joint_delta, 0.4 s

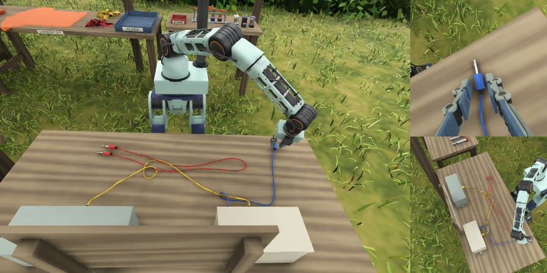R joints -30 65 23 61 1 69 -120, 399 467 44, -41 14 -90, 31 95 0, 27. Torso joints 397. Base. Camera 985 44 697, -69 10 -71, 8 99 6

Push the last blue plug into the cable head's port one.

R498517499496496487496500
